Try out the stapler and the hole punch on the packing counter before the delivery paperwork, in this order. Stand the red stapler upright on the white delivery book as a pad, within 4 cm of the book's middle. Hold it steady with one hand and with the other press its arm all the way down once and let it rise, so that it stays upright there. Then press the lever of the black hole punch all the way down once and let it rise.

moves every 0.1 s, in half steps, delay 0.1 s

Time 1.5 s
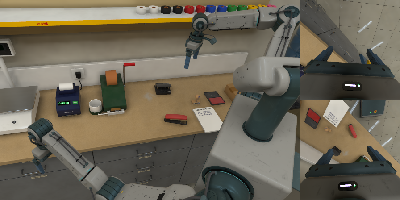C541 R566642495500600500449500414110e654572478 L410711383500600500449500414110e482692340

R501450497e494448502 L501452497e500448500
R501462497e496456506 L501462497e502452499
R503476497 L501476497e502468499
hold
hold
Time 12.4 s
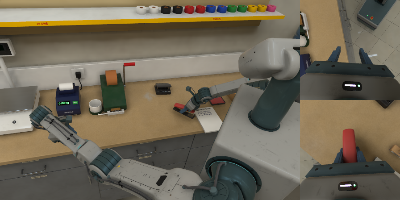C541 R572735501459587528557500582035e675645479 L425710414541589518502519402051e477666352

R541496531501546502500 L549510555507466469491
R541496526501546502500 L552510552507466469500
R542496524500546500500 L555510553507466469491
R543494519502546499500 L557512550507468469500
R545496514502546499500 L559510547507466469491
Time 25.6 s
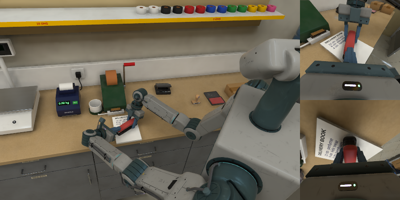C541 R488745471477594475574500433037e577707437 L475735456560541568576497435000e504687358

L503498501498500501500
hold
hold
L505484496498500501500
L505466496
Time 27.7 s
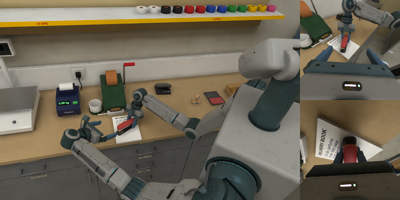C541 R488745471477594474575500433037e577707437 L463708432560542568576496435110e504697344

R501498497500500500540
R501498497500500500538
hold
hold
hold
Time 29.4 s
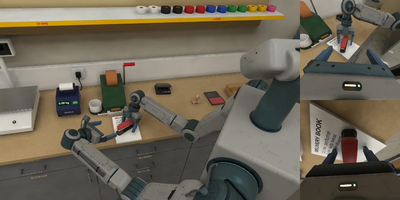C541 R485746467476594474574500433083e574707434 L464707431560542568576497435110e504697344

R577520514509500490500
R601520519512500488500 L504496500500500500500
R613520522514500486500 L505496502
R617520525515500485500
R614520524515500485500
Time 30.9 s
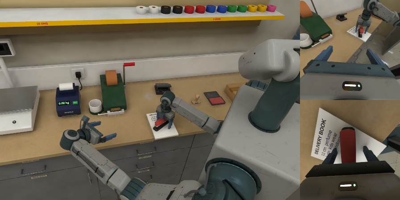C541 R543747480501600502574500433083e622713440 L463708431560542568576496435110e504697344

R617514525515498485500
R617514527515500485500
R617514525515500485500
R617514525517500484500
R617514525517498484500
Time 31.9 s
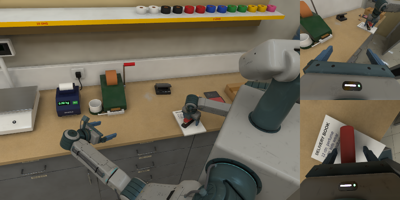C541 R588746489520595524574501433083e665690452 L463708431560542568576496435110e504697344

R617514527515500485500
R617514527515500485500
R615514526514498486500
R607514523512500486500
R586514520
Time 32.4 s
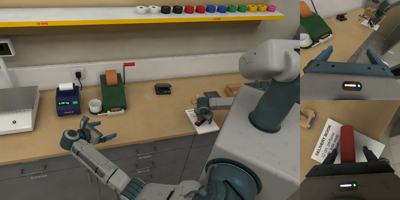C541 R610746494530589534574501433083e679669461 L463708431560542568576496435110e504697344

R565514516
R541516511501500497500
R526516506
hold
hold
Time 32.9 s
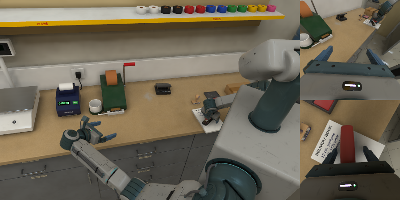C541 R621746496533587537575501433083e682655467 L463708431560542568576496435110e504697344

hold
R512502502
R507486497
R505456496494500490500
R501426491487500479500
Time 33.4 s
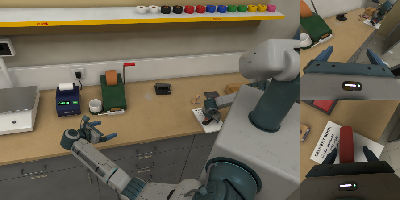C541 R622744497534587536574499433084e682651471 L464708432560542568576496435110e504697344

R500402489483500468500
R497398493478498463492
R476418516478490472500 L498498494
R451444544478480488482
R424470568477472503500
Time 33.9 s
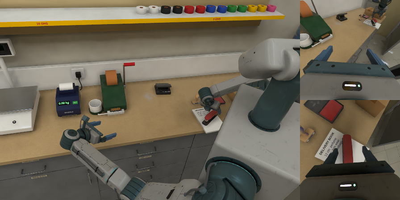C541 R618727499549583526575474439066e672641482 L463708431560542568576496435110e504697344

R408484581479466511490
R397492586480462515500
R393494588480460515490 L498500496
R392494588481460517500
R392494588481462517490
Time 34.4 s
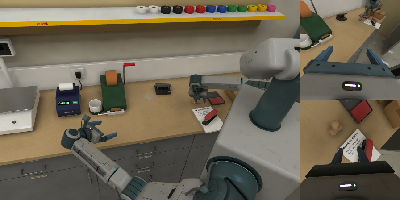C541 R599725516536590523589474463046e667660479 L463707432560542568576496435110e504697344

R392494588481462517500
R393492586481462517490
R393492586481460517500
R393492586481460517490
R393492586481460517500
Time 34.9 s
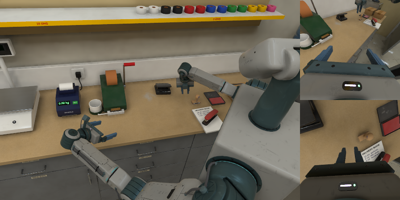C541 R576724535520597516598481493017e645679478 L463708432560542568576496435110e504697344

R393492586481462517492
R393492586482462518500
R396492582481462517494
R408504571485466515500
R428516556488472512500
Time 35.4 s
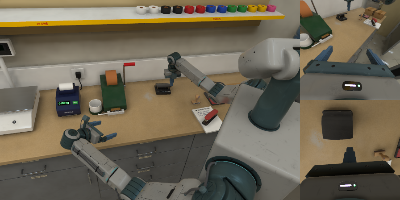C541 R553723554505600504597495523000e613681483 L463708432560542568576496435110e504697344

R455528534
R478530515
R493522503
hold
R501500497 L503496497
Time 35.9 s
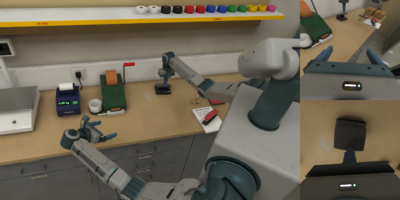C541 R545729560500600499594500533000e597677485 L463708432560542568576496435110e504697344

hold
R501498497
R501498497
R501502497
R501506497
R503508497
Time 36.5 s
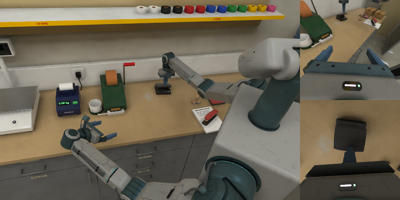C541 R545730560500600500595500533000e596677485 L463708432560542568576496435110e504697344

R500508496
R502508495
R501510493
R501510493
R501512493
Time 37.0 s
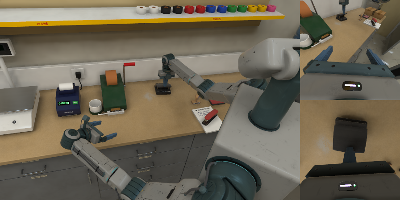C541 R545732560500600500595500533000e596677485 L463708432560542568576496435110e504697344

R501512493
R501514493
R502514495
R502516495
R502516495
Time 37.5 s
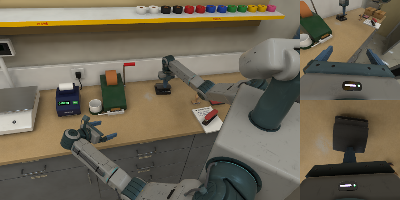C541 R545734559500600500595500533000e596678484 L463707432560542568576496435110e504697344

R502518495
R502518495
R501520497
R501520497
R502522499
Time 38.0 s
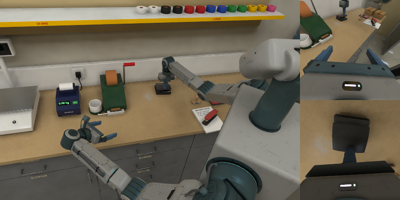C541 R545737558500600500595500533000e596679483 L463707431560542568576496435110e504697344

R502524499
R502526499
R502530499
R502536499
R500504504500500500500
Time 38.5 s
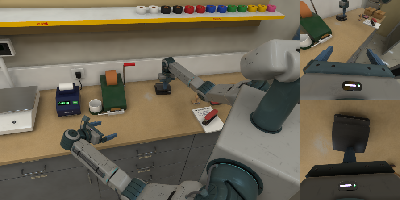C541 R545737558500600501595500533000e596679483 L464707431560542568576497435110e504697344

R501504502497500499500
hold
hold
hold
hold
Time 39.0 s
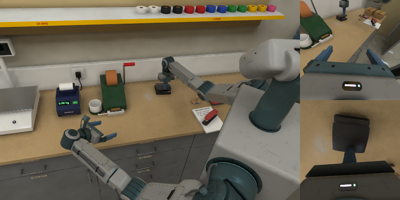C541 R545736558500600500594500533000e596679483 L463707431560542568576496435110e504697344

R501494497
R501480497
R501464497
R503450492500500500518
R510440476
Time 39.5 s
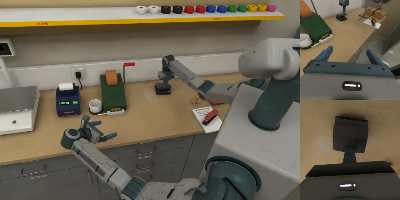C541 R545733559500600500594500533000e597679484 L463708432560542568576496435110e504697344

R517434458500500500540
R526432437500500500540
R534434421498500501540
R539438410498500501540
R540440408498500501540
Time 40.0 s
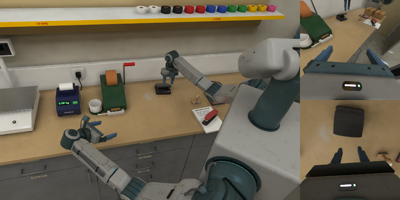C541 R550718546500600500595500533069e614681483 L463708432560542568576496435110e504697344

R536446416498498501540
R531454429498498501522
R519470453
R511484474
hold
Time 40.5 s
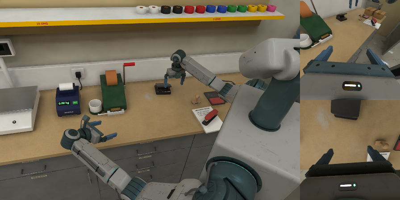C541 R556710533499600500594500534110e627679483 L463707432560542568576496435110e504697344

hold
hold
R501496497
hold
hold
hold
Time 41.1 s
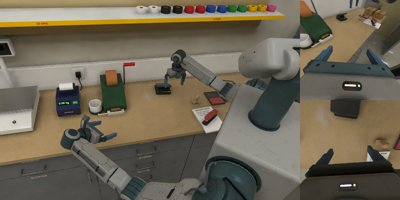C541 R556710533500600500594501533110e628679483 L463708432560542568576496435110e504697344

hold
hold
hold
hold
hold
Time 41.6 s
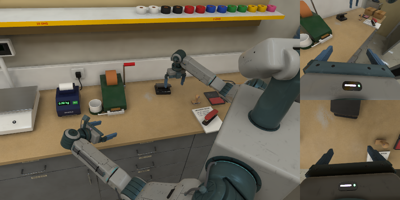C541 R556710533500600500594501533110e628679483 L463708432560542568576496435110e504697344

hold
hold
